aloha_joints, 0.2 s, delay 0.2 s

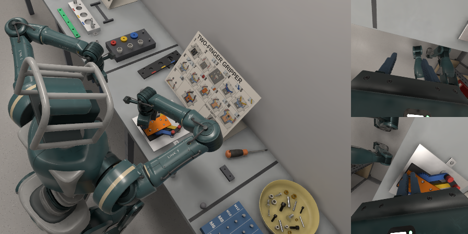R joints 111 20 -110 115 -77 71 148, 354 -31 850, 0 0 -100, 86 52 0, 8. L joints 110 64 -98 133 -77 91 -126, 325 226 906, 0 0 -100, -26 -97 0, 65. Torso joints 279. Base. Camera -166 -463 1995, 47 27 -84, 65 -75 13
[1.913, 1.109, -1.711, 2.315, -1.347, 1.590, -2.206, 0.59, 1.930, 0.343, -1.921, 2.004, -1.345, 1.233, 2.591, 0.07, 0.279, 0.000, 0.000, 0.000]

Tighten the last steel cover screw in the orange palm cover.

[1.912, 1.109, -1.712, 2.315, -1.348, 1.590, -2.206, 0.59, 1.962, 0.327, -1.954, 2.000, -1.316, 1.203, 2.879, 0.12, 0.279, 0.000, 0.000, 0.000]
